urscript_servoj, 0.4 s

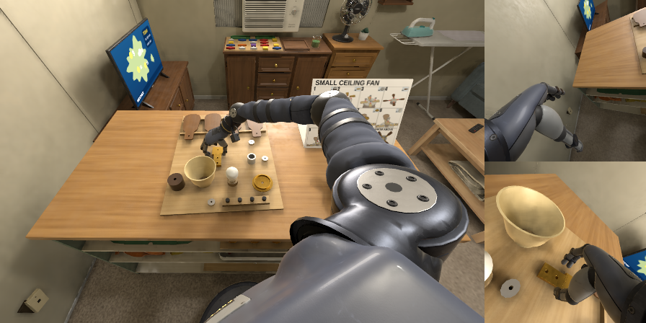R joints 70 53 -95 71 117 -39 -54, 597 -308 45, 0 0 -100, 60 80 0, 50, tips 15 14 124, 23 79 125, 6 79 125, -10 40 66, -22 39 59. L joints 66 94 -37 138 86 -82 46, 380 331 363, 0 0 -100, -100 0 0, 96, tips 15 12 123, 21 -106 124, 4 -106 125, -13 -107 122, -28 -104 102. Torso joints 798. Base. Head -40 50. Camera 109 -49 646, 49 -41 -77, -64 -77 0
servoj([1.2217, 0.9207, -1.6513, 1.2329, 2.0363, -0.6850, -0.9413]) # right
rq_move(122) # right
set_thumb([0.015, 0.014, 0.124]) # right
set_index([0.023, 0.079, 0.125]) # right
set_middle([0.006, 0.079, 0.125]) # right
set_ring([-0.010, 0.040, 0.066]) # right
set_little([-0.022, 0.039, 0.059]) # right
servoj([1.1476, 1.6337, -0.6495, 2.4116, 1.4981, -1.4321, 0.8114]) # left
rq_move(0) # left
set_thumb([0.015, 0.012, 0.123]) # left
set_index([0.021, -0.106, 0.124]) # left
set_middle([0.004, -0.106, 0.125]) # left
set_ring([-0.013, -0.107, 0.122]) # left
set_little([-0.028, -0.104, 0.102]) # left
set_torso([0.798])
set_base([0.000, 0.000, 0.0000])
set_head([-0.6954, 0.8805])

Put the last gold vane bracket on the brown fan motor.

servoj([1.1954, 0.9109, -1.6352, 1.2006, 2.0526, -0.6860, -0.9784]) # right
rq_move(121) # right
set_ring([-0.010, 0.041, 0.065]) # right
servoj([1.1480, 1.6330, -0.6490, 2.4121, 1.4981, -1.4332, 0.8121]) # left
set_base([0.000, 0.000, 0.0003])
set_head([-0.6943, 0.8799])
